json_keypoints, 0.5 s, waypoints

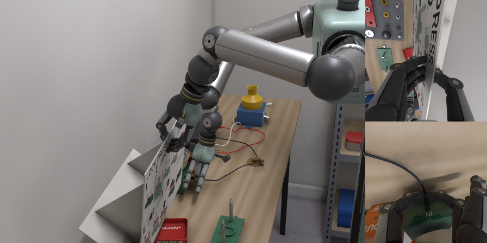R 520 43 37, 20 14 -97, 17 97 17, 1, tips 0 -12 129, 23 92 138, 0 7 131, -23 91 138. L 550 420 399, 41 -5 -91, 90 -11 41, 0, tips 0 9 144, 23 -7 146, 0 -7 146, -23 -7 146. Base. Camera 336 1607 1056, 13 -89 -44, -99 -13 -4
{"right": {"points": [495.9, 26.7, 153.4, 518.3, 33.2, 35.2, 521.9, 53.2, 38.8], "thumb": [0.0, -11.5, 129.0], "index": [23.0, 92.0, 137.6], "middle": [0.0, 6.8, 131.2], "ring": [-23.0, 91.3, 137.5]}, "left": {"points": [500.4, 426.5, 508.4, 558.6, 419.1, 403.2, 540.5, 421.2, 394.9], "thumb": [0.0, 9.3, 144.2], "index": [23.0, -6.6, 145.9], "middle": [0.0, -6.6, 145.9], "ring": [-23.0, -6.7, 146.0]}, "base": [0.0, 0.0, 0.000]}

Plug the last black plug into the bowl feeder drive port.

{"right": {"points": [509.3, 24.4, 157.6, 532.2, 31.1, 39.5, 535.7, 50.5, 43.0], "thumb": [0.0, -8.2, 126.9], "index": [23.0, 93.8, 135.8], "middle": [0.0, 0.6, 128.0], "ring": [-23.0, 94.2, 136.0]}, "left": {"points": [500.0, 426.4, 509.0, 558.5, 419.0, 404.0, 540.5, 421.2, 395.7], "thumb": [0.0, -15.4, 128.5], "index": [23.0, 5.4, 140.3], "middle": [0.0, 5.2, 140.3], "ring": [-23.0, 5.3, 140.3]}}
